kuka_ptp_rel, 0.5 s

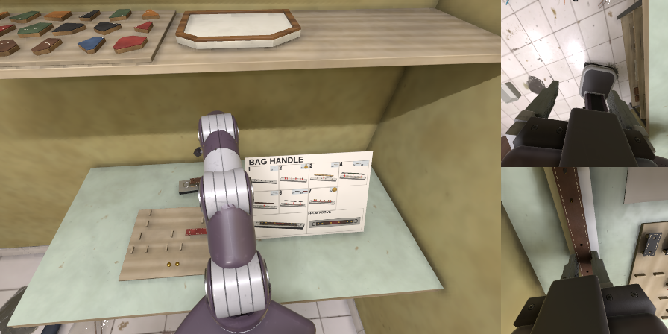R joints 54 55 16 63 1 45 89, 361 -600 51, 0 0 -100, -59 81 0, 27. L joints 5 4 32 108 0 37 -5, 381 218 182, 0 0 -100, 0 -100 0, 94. Torso joints 730. Base. Head -64 47. Camera -23 -74 786, 30 -61 -73, -90 -44 0

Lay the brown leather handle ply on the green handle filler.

R: PTP_REL {A1 -0.07, A2 0.39, A3 0.16, A4 -0.10, A5 0.00, A6 -0.45, A7 0.07}
R: GRIP(24.5)
